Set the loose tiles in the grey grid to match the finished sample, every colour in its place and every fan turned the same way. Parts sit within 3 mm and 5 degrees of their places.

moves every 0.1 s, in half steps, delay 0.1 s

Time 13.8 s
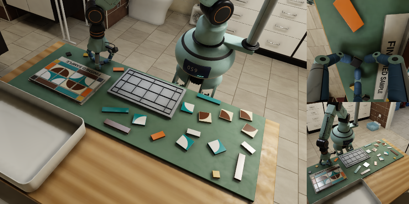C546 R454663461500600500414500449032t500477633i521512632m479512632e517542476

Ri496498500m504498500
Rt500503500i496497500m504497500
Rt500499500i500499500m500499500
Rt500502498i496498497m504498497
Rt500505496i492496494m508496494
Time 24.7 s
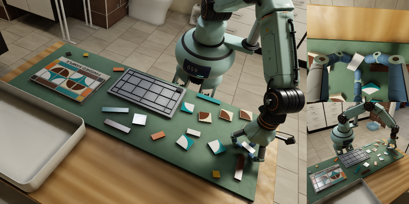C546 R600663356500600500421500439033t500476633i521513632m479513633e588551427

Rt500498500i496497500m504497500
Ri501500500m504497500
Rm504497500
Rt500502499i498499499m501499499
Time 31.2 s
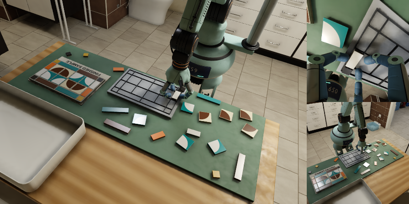C546 R538659415501600500410501543043t500466633i523515631m477515631e560524459

Rt500504499
Ri502500501m498501501
R500498500m498501501
R500496500m497501501
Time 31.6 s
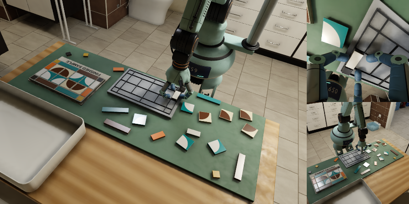C546 R538659415501600500410501543044t500468633i525515632m475515632e560524459

R500488500m499500500
R500480500
R500484500
R500492500
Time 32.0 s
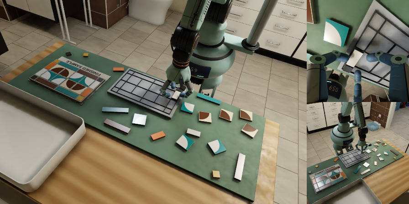C546 R538656415501600500410501543046t500469632i526515633m473516632e561523460

hold
hold
R487496506500498500500t500502500i498499500m503499500
R473494514500494500500t500501500i497499499m502499499
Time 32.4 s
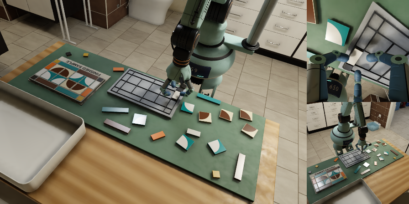C546 R538655415501600500410501543046t500469632i526515633m473516632e561523461

R451496530500490500500t500503499i495497498m505497498
R428500544500486500500t500502500i499499500m501499500
R410500553500484500500i501500501
R400500559501484502500
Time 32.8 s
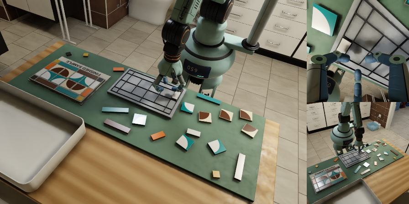C546 R525655422501600500406501535039t500472632i523513632m476514631e555523465

R395500562501484502500
R397500561501484502500
R395500562501482502500
R393500563501482502500
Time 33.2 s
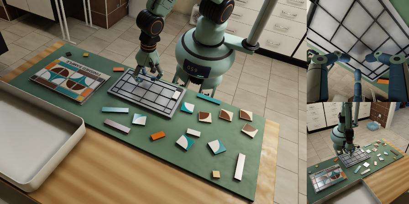C546 R502655435501600500403501523040t500472632i524514633m476514632e545525469

R396500564501484502500
R397500561501484502500
R397500561501482502500
R397500561501482502500
